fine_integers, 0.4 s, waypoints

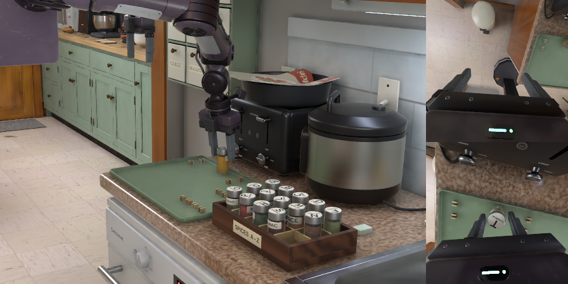R 577 -109 63, 17 5 -98, 26 -96 0, 48. L 510 243 291, 0 0 -100, 0 -100 0, 110. Base. Camera -370 -1468 527, 54 80 -25, 83 -55 1
57746,-10917,6263,-30752,-4101,-2693,4780,50995,24251,29128,-31414,1,24,11000,0,0,0

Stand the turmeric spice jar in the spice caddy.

57741,-10903,6269,-30753,-4095,-2692,2179,50986,24267,29118,-31409,1,14,11000,14,-7,3
